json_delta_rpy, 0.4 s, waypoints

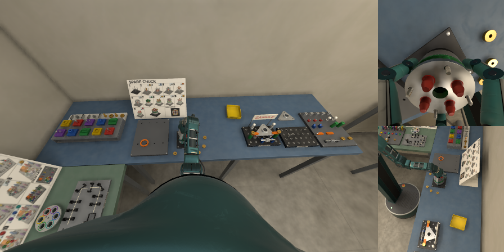R 569 94 55, 0 -1 -100, -80 -60 0, 100, tips 0 -60 152, 49 28 152, -50 29 152. Base. Head 8 54. Camera 102 10 836, 58 8 -81, 14 -99 0

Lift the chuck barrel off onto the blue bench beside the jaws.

{"arm": {"position": {"x": 0.5, "y": 0.1, "z": 0.1}, "grip": 0.55, "thumb": {"thumb_x": 0.0, "thumb_y": 47.8, "thumb_z": -11.6}, "index": {"index_x": -57.6, "index_y": -33.9, "index_z": -28.2}, "middle": {"middle_x": 58.9, "middle_y": -34.8, "middle_z": -29.0}}, "head": {"pan": -0.1, "tilt": 0.0}}
